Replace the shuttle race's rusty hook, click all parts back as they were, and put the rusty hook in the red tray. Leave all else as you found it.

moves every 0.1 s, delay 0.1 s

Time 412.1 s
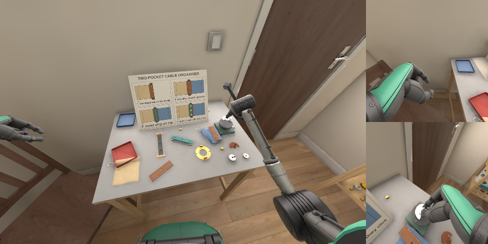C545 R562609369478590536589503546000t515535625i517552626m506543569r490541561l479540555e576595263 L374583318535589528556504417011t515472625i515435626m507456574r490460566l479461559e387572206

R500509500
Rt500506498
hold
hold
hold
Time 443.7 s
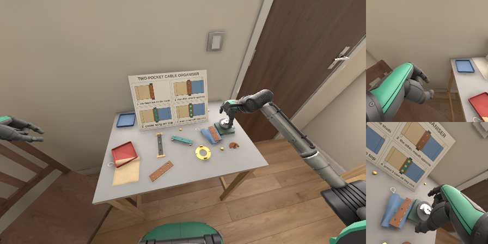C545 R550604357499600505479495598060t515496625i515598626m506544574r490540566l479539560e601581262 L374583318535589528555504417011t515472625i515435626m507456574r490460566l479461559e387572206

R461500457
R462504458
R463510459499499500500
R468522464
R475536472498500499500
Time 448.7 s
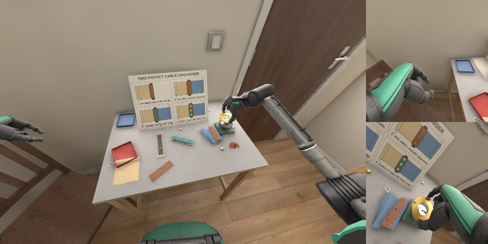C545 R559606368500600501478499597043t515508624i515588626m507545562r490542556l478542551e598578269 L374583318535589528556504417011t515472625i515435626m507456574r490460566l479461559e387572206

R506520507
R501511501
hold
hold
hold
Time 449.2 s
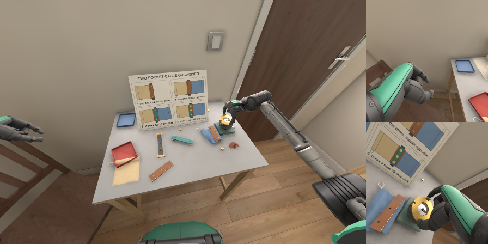C545 R561612370500600502478498598043t515508624i515588626m507545562r490542556l478542551e597579269 L374583318535589528556504417011t515472625i515435626m507456574r490460566l479461559e387572206

hold
R500500499500500498500
R500501499501500497500
R499503498501500495500
R499504498502501493500
R499503498502501493500
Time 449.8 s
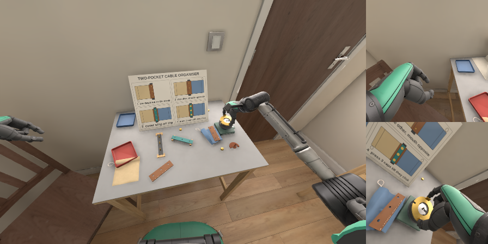C545 R561613370507600503478498598043t515508624i515588626m507545562r490542556l478542551e597580268 L374583318535589528556504417011t515472625i515435626m507456574r490460566l479461559e387572206

R500503498501500495500
R500503499
R500503500500500499500
R499502502
R499501502
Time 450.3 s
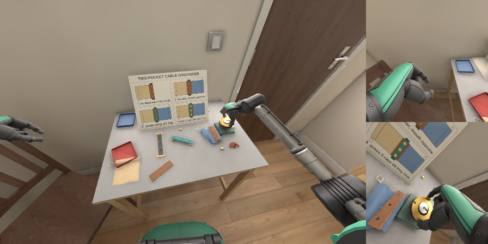C545 R561615370511599504478498598043t515508624i515588626m507545562r490542556l478542551e597580268 L374583318535589528556504417011t515472625i515435626m507456574r490460566l479461559e387572206

R500500501500500501500
R501501499500500502500
R501501498499502504500
R501501499499503506500
R500501501499499507500
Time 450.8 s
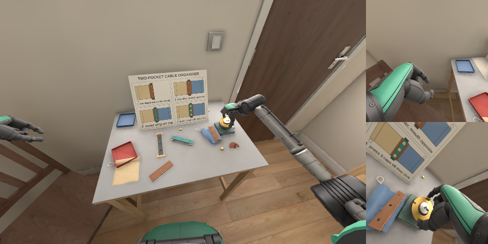C545 R561616370506600503480498598043t515508624i515588626m507545562r490542556l478542551e597581268 L374583318535589528556504417011t515472625i515435626m507456574r490460566l479461559e387572206

R501501502499495507500
R501501501499498505500
R501501499500503502500
hold
R500501500500500500500
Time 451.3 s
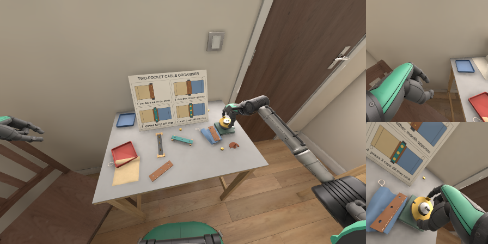C545 R561617370500600502480498598044t515508624i515588626m507545562r490542556l478542551e597581267 L374583318535589528556504417011t515472625i515435626m507456574r490460566l479461559e387572206

hold
hold
hold
R500504500t503528496i502474497m500500501
R500508499t503537492i503465494r500501500
R500511499t503538492i503464494
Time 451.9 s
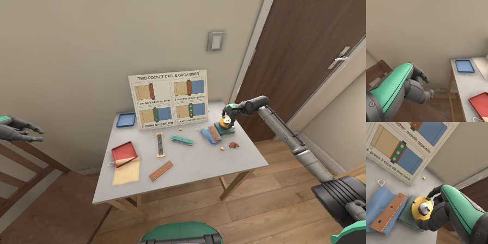C545 R561617370499600502479498598043t515508624i515587626m507545563r490542556l478542551e597581268 L374583318535589528556505417011t515472625i515435626m507456574r490460566l479461559e387572206

R500513499t503540491i503462493
R500516500
R501517500
R501517500
R501516500
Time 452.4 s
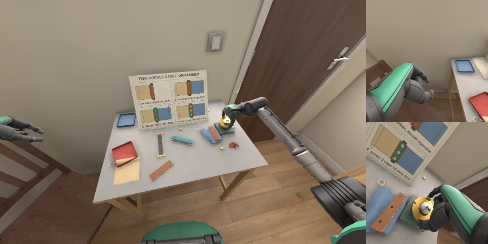C545 R561618371499600503479497598043t514508624i514587625m507545563r490543556l478542551e597581268 L374583319535589529556505417011t515472625i515435626m507456574r490460566l479461559e387573207

R501511500
R501505500
R501500500
R501496500
R501496500
R500496500500500500500
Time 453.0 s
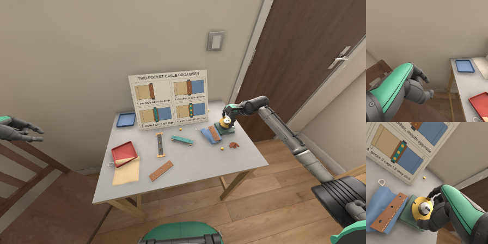C545 R561617370499600502479498598043t515509624i514587625m507545563r490543556l478542551e597581267 L374583318535589528556504417011t515472625i515435626m507456574r490460566l479461559e387572206

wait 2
R500497500t502531495i503471496
Rt501511500i501490500
Rt500499500i500501500
Rt500499500
Rt500499500i500502500
Rt500499500i500502500
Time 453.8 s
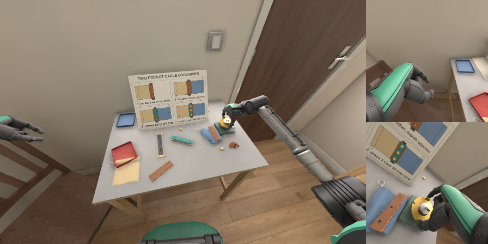C545 R561616370499600502479498598046t515506624i515589625m507545563r490543556l478542551e597581268 L374582318535589528555505417011t515472625i515435626m507456574r490460566l479461559e387572206

Rt500494500i500506500m500500502r500499501l500499501
Rt500491500i500509500m500499505r500500503l500500503
Rt500493500i500506500m500500506r500498506l500499504
Rt500498500i500501500m500500506r500499503l501498506
Ri500497500m500500506r500497504
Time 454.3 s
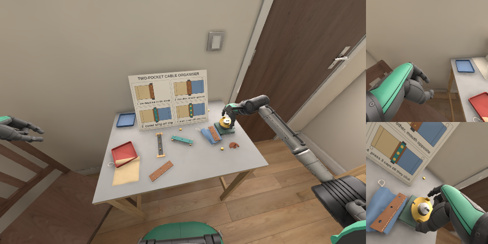C545 R561616370499600502479498598059t515497624i515598626m507544569r490542560l478541554e597581268 L374583318535589528556504417011t515472625i515435626m507456574r490460566l479461559e387572206

Rr500498503l500500502
Rr500499503l500500502
Rr500500502
R500498500
R500488500m499500501r500501502
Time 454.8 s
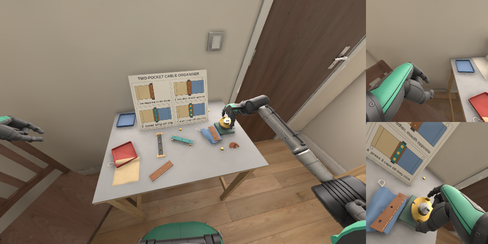C545 R561616370499600502479498598056t515499625i515595626m507544573r490539565l478540559e597581268 L374583318535589528556504417011t515472625i515435626m507456574r490460566l479461559e387572206

R500479500
R501482500l501499501
R500492500
hold
hold
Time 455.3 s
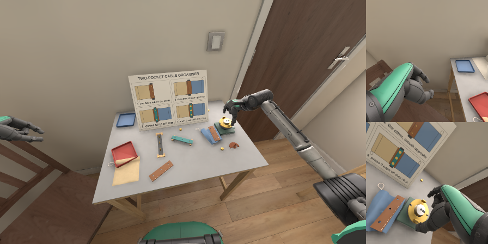C545 R561610370499600502479498598056t515499625i515595626m506544574r490540566l479539560e598579269 L374583318535589528556504417011t515472625i515435626m507456574r490460566l479461559e387572206

hold
R501491497500504502500t500505500i500495500
R502484494500509505500t500511500i500490500
R504483489500514507500t500511500i500489500
R506489484500517508500t500511500i500489500
R506494481501518508500t500510500i500489500
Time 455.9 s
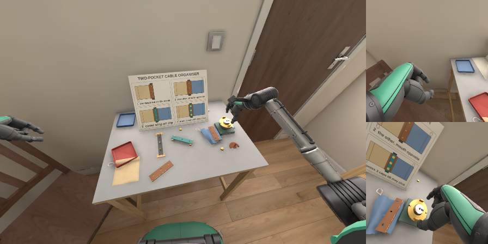C545 R562605366491600503496497600039t515510625i515583626m506544574r490540566l479539560e600580265 L374583318535589528555504417011t515472625i515435626m507456574r490460566l479461559e387572206

R506497480501518508500t500510500i500489500e510505478
R506499479501517508500t500509500i500488500
R507500478501517508500t500509500i500488500
R506502476501517508500t500510500i500494500
R506502475502518508500t500500499i500497499
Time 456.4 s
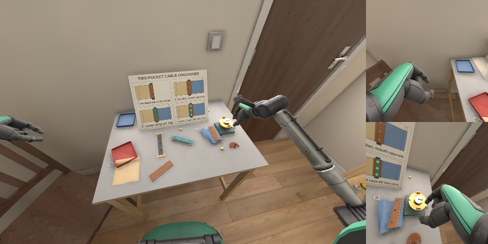C545 R565604355479597510527496596016t515524625i515566626m506544574r490540566l479539560e604583253 L374583318535589528555504417011t515472625i515435626m507456574r490460566l479461559e387572206

R507504474503518508500t501509498i502488497m500500499r500500499l500500499
R507507473504518507500t500502500i500498500m500499500r500500499
R506513474504517507500r500499500
R505518477504517507500t500501500i499500500r500500501
R504525481504518507500t501513496i502487496m500500498r500500498l500501498
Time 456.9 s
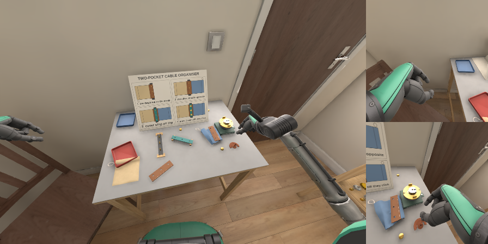C545 R567609343471593525556496583010t515529624i516563625m506543574r490540566l479539559e602589235 L374582318535589528555504417011t515472625i515435626m507456574r490460566l479461559e387572206

R503530485505518506500t500501500i500501500m500501500r500501500l500500501
R501533491505515505500t499498501i499505501
R500530495504511503500m500500501r500500501e483510484
R500520498502506502500
hold
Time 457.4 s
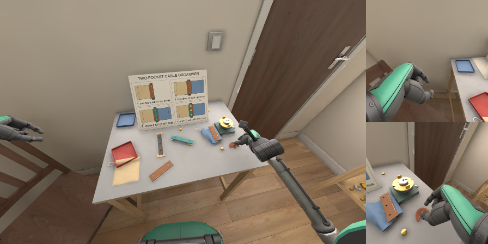C545 R568622339471588538574496567009t515530624i515563625m506544574r490540566l478539560e593595224 L374582318535589528556504417011t515472625i515435626m507456574r490460566l479461559e387572206

R500501500500501500500
hold
hold
hold
R500505500
R500511499
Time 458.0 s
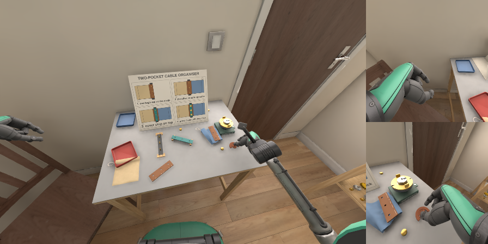C545 R568622339471588538574496567009t515530624i515563625m506544574r490540566l478539560e592595224 L374582318535589528556504417011t515472625i515435626m507456574r490460566l479461559e387572206

R500514499
R500513499
R500508499
hold
hold
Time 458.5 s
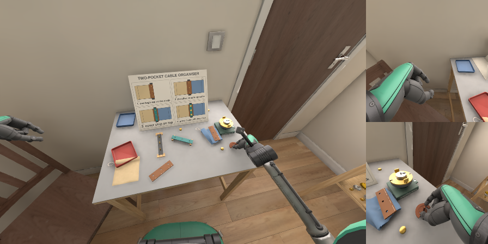C545 R568628339471588538574496567009t515530624i515563625m506544574r490540566l478539560e591596223 L374582318535589528556504417011t515472625i515435626m507456574r490460566l479461559e387572206

hold
hold
hold
R500499501
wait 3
Rt500506500i500497500
hold
Rt500506500i500496500
